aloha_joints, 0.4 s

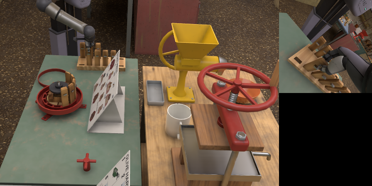R joints 101 58 54 98 -49 -73 -112, 385 -189 148, 0 0 -100, -71 70 0, 10, tips 13 26 104, 20 49 105, 5 48 105, -8 34 54. Torso joints 827. Base. Camera 1844 -1363 1225, -52 61 -60, 73 68 6
[1.764, 1.011, 0.947, 1.714, -0.860, -1.278, -1.963, 0.12, 0.013, 0.026, 0.104, 0.020, 0.049, 0.105, 0.005, 0.048, 0.105, -0.008, 0.034, 0.054, 0.827, 0.000, 0.000, 0.000]

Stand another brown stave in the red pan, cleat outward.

[1.889, 1.188, 0.997, 1.748, -0.834, -1.323, -1.728, 0.08, 0.013, 0.029, 0.104, 0.020, 0.049, 0.105, 0.005, 0.047, 0.105, -0.008, 0.034, 0.054, 0.828, 0.000, 0.000, -0.001]
